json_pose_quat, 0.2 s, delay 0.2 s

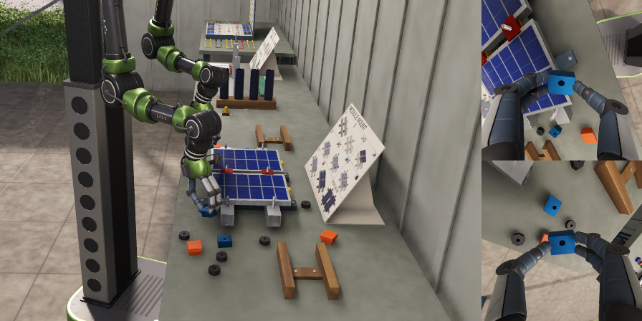R 440 -382 131, 34 -16 -93, 83 -41 38, 34, tips 0 -25 145, 12 26 146, -12 26 146. L 264 73 126, 27 -23 -94, -93 19 -31, 34, tips 0 25 144, 12 -26 146, -12 -26 146. Base. Camera 888 -1573 845, -26 87 -41, 95 31 5
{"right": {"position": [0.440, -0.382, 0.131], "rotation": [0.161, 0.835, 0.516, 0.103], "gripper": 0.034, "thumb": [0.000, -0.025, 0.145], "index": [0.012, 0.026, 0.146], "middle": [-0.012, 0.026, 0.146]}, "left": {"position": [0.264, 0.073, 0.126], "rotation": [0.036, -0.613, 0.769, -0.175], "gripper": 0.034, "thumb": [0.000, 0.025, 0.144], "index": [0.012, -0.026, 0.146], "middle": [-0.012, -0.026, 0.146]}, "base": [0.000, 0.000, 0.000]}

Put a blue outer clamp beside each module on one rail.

{"right": {"position": [0.445, -0.322, 0.139], "rotation": [0.062, 0.983, 0.081, 0.154], "gripper": 0.019, "thumb": [0.000, -0.003, 0.136], "index": [0.012, 0.008, 0.140], "middle": [-0.012, 0.008, 0.140]}, "left": {"position": [0.282, 0.106, 0.134], "rotation": [0.128, -0.156, 0.974, -0.106], "gripper": 0.019, "thumb": [0.000, 0.003, 0.136], "index": [0.012, -0.007, 0.140], "middle": [-0.012, -0.007, 0.140]}}
